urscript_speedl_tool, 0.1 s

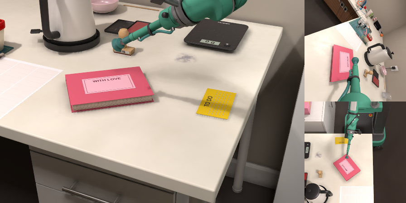R -80 419 924, -69 56 46, -20 -76 62, 40. Camera 1300, 1 53 85, 100 -1 0

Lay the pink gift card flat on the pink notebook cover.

halt
